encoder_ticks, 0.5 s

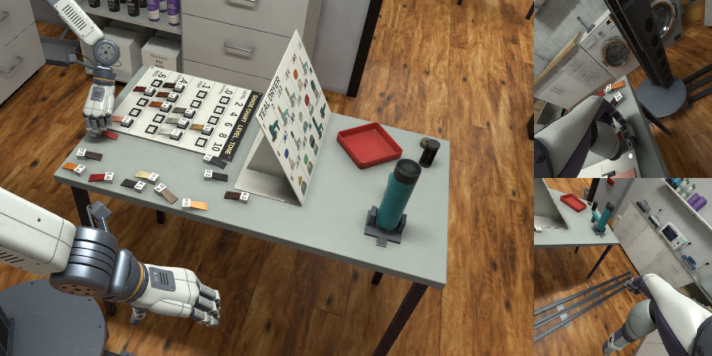R joints -4 141 -35 125 -28 1 158, 418 -450 1087, 0 0 -100, 100 0 0, 96, tips 15 -12 123, 21 106 124, 4 106 125, -13 107 122, -28 104 102. L joints 74 75 -119 107 118 -49 -107, 303 319 823, 0 0 -100, 41 91 0, 12, tips 15 -28 124, 16 -66 125, 7 -44 73, -10 -40 65, -21 -39 58. Torso joints 770. Base. Camera 388 -856 1827, 25 64 -72, 96 -27 9
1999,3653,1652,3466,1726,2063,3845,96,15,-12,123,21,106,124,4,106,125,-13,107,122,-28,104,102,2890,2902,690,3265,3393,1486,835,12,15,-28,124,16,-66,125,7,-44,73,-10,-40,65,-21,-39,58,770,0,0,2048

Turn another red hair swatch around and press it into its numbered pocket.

1999,3653,1652,3466,1726,2063,3846,96,15,-12,123,21,106,124,4,106,125,-13,107,122,-28,104,102,2914,2998,722,3323,3396,1537,991,0,16,-39,121,17,-54,122,7,-44,67,-10,-40,59,-21,-40,54,770,0,0,2048
